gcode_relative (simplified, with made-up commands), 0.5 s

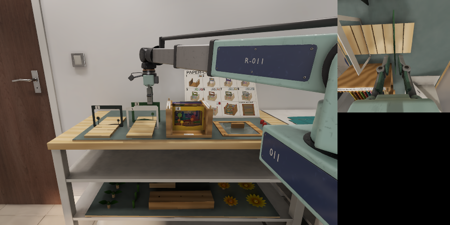R 458 -665 926, 0 0 -100, -3 -100 0, 21. Base. Camera 371 268 1108, -1 -97 -25, -100 1 -1

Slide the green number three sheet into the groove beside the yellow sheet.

G91 G1 X0.2 Y0.0 Z-0.5 A0.0 B0.0 C0.0 S0.0
